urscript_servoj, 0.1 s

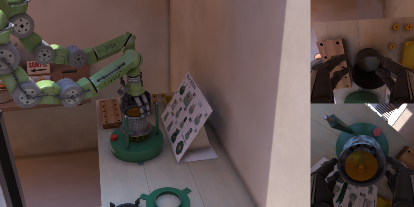R joints -22 19 41 50 124 143 20, 561 0 207, 0 0 -100, -59 81 0, 112, tips 19 -65 148, 18 64 148, -18 64 148, -18 -64 148. L joints 23 26 31 43 136 126 -71, 582 410 156, 0 0 -100, 100 -7 0, 66, tips 18 41 147, 18 -40 147, -18 -40 147, -18 40 147. Torso joints 811. Base. Camera 433 -1443 1034, 13 87 -48, 99 -17 -2
servoj([-0.3911, 0.3275, 0.7243, 0.8798, 2.1566, 2.4977, 0.3521]) # right
rq_move(28) # right
set_thumb([0.019, -0.065, 0.148]) # right
set_index([0.018, 0.064, 0.148]) # right
set_middle([-0.018, 0.064, 0.148]) # right
set_ring([-0.018, -0.064, 0.148]) # right
servoj([0.4017, 0.4568, 0.5487, 0.7570, 2.3699, 2.1949, -1.2449]) # left
rq_move(122) # left
set_thumb([0.018, 0.041, 0.147]) # left
set_index([0.018, -0.040, 0.147]) # left
set_middle([-0.018, -0.040, 0.147]) # left
set_ring([-0.018, 0.040, 0.147]) # left
set_torso([0.811])
set_base([0.000, 0.000, 0.0000])

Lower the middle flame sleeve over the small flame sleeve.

servoj([-0.3659, 0.2910, 0.8537, 0.8343, 2.0802, 2.5954, 0.2052]) # right
rq_move(0) # right
set_thumb([0.019, -0.072, 0.147]) # right
set_index([0.018, 0.072, 0.147]) # right
set_middle([-0.018, 0.071, 0.148]) # right
set_ring([-0.018, -0.071, 0.147]) # right
servoj([0.3528, 0.4652, 0.5071, 0.7910, 2.3700, 2.1918, -0.9866]) # left
rq_move(56) # left
set_thumb([0.018, 0.059, 0.147]) # left
set_index([0.018, -0.059, 0.147]) # left
set_middle([-0.018, -0.059, 0.147]) # left
set_ring([-0.018, 0.059, 0.147]) # left
set_base([0.000, 0.000, 0.0002])
